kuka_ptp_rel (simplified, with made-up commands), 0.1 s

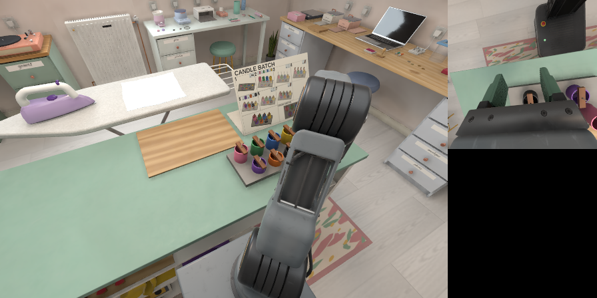R joints 50 29 92 -21 79 -42, 290 -374 175, -47 0 -88, 0 100 0, 60. Torso joints 461. Base. Head -26 48. Camera 11 132 687, 60 -29 -74, -44 -90 0

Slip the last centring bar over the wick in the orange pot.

PTP_REL {A1 2.50, A2 -0.47, A3 -0.89, A4 -0.75, A5 0.37, A6 -2.59}
